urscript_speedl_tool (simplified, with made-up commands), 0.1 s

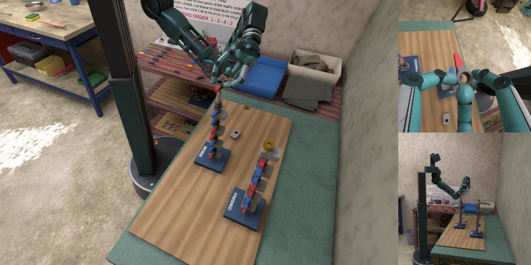R 80 429 625, -59 73 -35, -43 9 90, 27, tips 0 -22 142, 19 11 156, 19 -11 99. Base. Camera 842, 1 73 68, 100 -2 0

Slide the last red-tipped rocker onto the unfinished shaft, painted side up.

speedl(in_tool([-0.044, -0.011, 0.054, -0.08, 0.00, 0.09]), a=5)
rq_move(214)
set_thumb([0.000, 0.000, 0.000])
set_index([0.000, 0.000, 0.000])
set_middle([0.000, 0.000, 0.000])
set_base([0.000, 0.000, 0.00])
